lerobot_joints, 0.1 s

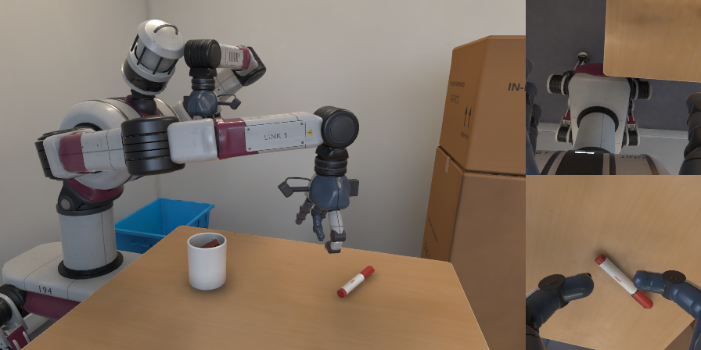R joints 140 27 83 56 -80 -95 -88, 805 -245 106, 0 0 -100, -45 89 0, 31, tips 0 -25 129, 23 102 129, 0 23 131, -23 102 129. L joints 165 11 95 106 129 90 7, 459 -39 239, 0 0 -100, 0 -100 0, 126, tips 0 76 145, 23 -74 147, 0 -74 147, -23 -74 147. Torso joints 17. Camera 860 -934 428, -25 93 -26, 96 27 2
{"right_j1.pos": 139.6, "right_j2.pos": 27.2, "right_j3.pos": 82.9, "right_j4.pos": 56.1, "right_j5.pos": -79.7, "right_j6.pos": -95.2, "right_j7.pos": -88.2, "right_grip.pos": 24, "right_thumb_x.pos": 0.0, "right_thumb_y.pos": -25.0, "right_thumb_z.pos": 129.0, "right_index_x.pos": 23.0, "right_index_y.pos": 102.4, "right_index_z.pos": 129.4, "right_middle_x.pos": 0.0, "right_middle_y.pos": 23.4, "right_middle_z.pos": 130.7, "right_ring_x.pos": -23.0, "right_ring_y.pos": 102.5, "right_ring_z.pos": 129.0, "left_j1.pos": 164.6, "left_j2.pos": 11.3, "left_j3.pos": 94.6, "left_j4.pos": 106.3, "left_j5.pos": 128.7, "left_j6.pos": 90.5, "left_j7.pos": 6.8, "left_grip.pos": 100, "left_thumb_x.pos": 0.0, "left_thumb_y.pos": 75.7, "left_thumb_z.pos": 144.9, "left_index_x.pos": 23.0, "left_index_y.pos": -74.1, "left_index_z.pos": 146.5, "left_middle_x.pos": 0.0, "left_middle_y.pos": -74.1, "left_middle_z.pos": 146.5, "left_ring_x.pos": -23.0, "left_ring_y.pos": -74.1, "left_ring_z.pos": 146.5, "t1.pos": 17.5}

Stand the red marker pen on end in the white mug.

{"right_j1.pos": 138.7, "right_j2.pos": 22.9, "right_j3.pos": 82.3, "right_j4.pos": 48.4, "right_j5.pos": -80.0, "right_j6.pos": -94.5, "right_j7.pos": -106.8, "right_grip.pos": 24, "right_thumb_x.pos": 0.0, "right_thumb_y.pos": -25.6, "right_thumb_z.pos": 129.1, "right_index_x.pos": 23.0, "right_index_y.pos": 102.7, "right_index_z.pos": 129.1, "right_middle_x.pos": 0.0, "right_middle_y.pos": 23.3, "right_middle_z.pos": 130.7, "right_ring_x.pos": -23.0, "right_ring_y.pos": 102.2, "right_ring_z.pos": 129.1, "left_j1.pos": 164.6, "left_j2.pos": 11.3, "left_j3.pos": 94.7, "left_j4.pos": 106.2, "left_j5.pos": 128.7, "left_j6.pos": 90.5, "left_j7.pos": 6.8, "left_grip.pos": 100, "left_thumb_x.pos": 0.0, "left_thumb_y.pos": 75.7, "left_thumb_z.pos": 144.9, "left_index_x.pos": 23.0, "left_index_y.pos": -74.1, "left_index_z.pos": 146.5, "left_middle_x.pos": 0.0, "left_middle_y.pos": -74.1, "left_middle_z.pos": 146.5, "left_ring_x.pos": -23.0, "left_ring_y.pos": -74.1, "left_ring_z.pos": 146.5, "t1.pos": 17.4}
